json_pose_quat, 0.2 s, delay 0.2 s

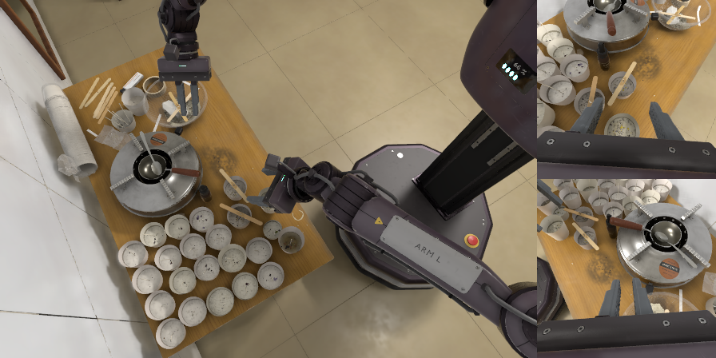R 557 -436 127, 33 54 -78, 87 -50 2, 17. L 504 -194 93, 37 -56 -74, -84 -55 0, 67. Camera 643 81 849, -20 -34 -92, -86 52 -1
{"right": {"position": [0.557, -0.436, 0.127], "rotation": [0.157, -0.814, -0.477, -0.293], "gripper": 0.017}, "left": {"position": [0.504, -0.194, 0.093], "rotation": [0.171, 0.821, -0.444, 0.315], "gripper": 0.067}}

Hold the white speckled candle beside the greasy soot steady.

{"right": {"position": [0.558, -0.372, 0.125], "rotation": [0.196, -0.734, -0.600, -0.252]}, "left": {"position": [0.517, -0.207, 0.088]}}
